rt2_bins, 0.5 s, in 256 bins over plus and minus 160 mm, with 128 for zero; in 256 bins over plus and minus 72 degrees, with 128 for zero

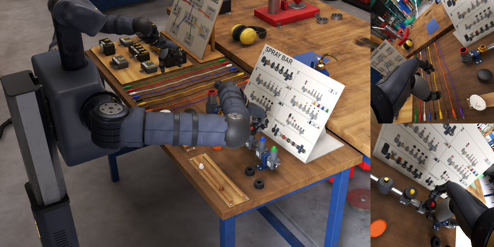R 617 -79 952, 0 -1 -100, 100 1 0, 37, tips 14 20 125, 24 72 126, 6 71 126, -10 41 59, -22 41 52. L 496 327 1062, 0 0 -100, -98 -18 0, 60, tips 15 -9 124, 24 -84 125, 6 -85 126, -10 -40 66, -21 -39 60. Base. Camera -232 -1348 1985, 35 76 -55, 89 -45 -5

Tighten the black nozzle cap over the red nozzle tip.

0 127 128 128 128 128 205 162 128 128 128 128 128 128 128 128 128 128 127 131 128 126 132 128 128 128 128 128 128 95 128 128 128 128 128 128 128 128 128 128 128 128 128 128 128 128 128 128
